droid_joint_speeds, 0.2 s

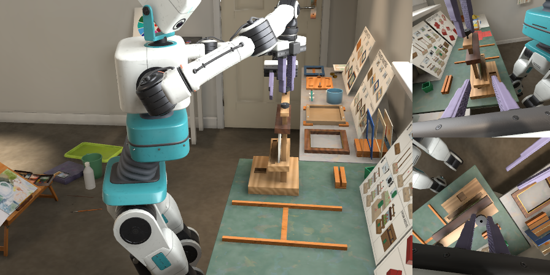R joints 115 -3 -98 61 -64 94 -56, 481 51 311, 0 0 -100, 87 49 0, 25. L joints 77 50 -75 65 140 -92 90, 496 196 237, -24 -83 -50, -96 27 0, 50. Torso joints 345. Base. Camera 62 -1485 796, 8 92 -38, 99 -11 -4

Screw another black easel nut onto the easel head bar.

[-0.04, 0.02, -0.02, 0.05, -0.03, -0.06, 0.02, 1.00, 0.00, 0.00, 0.00, -0.01, 0.00, 0.00, 0.00, 0.61, 0.000, 0.000, 0.000, 0.00]
